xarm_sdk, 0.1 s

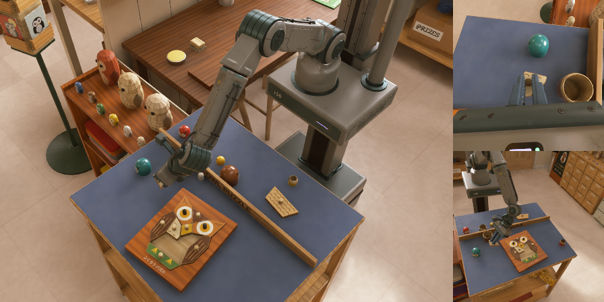R 690 -65 83, 16 -59 -79, -97 -26 0, 10. Camera 1075 624 1144, -43 -45 -78, -73 68 1
arm.set_servo_cartesian([690.4, -65.0, 82.7, 179.9, -37.6, -75.1])
arm.set_gripper_position(80)

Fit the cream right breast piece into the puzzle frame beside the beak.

arm.set_servo_cartesian([698.5, -37.6, 92.5, 179.9, -37.6, -60.6])
arm.set_gripper_position(0)
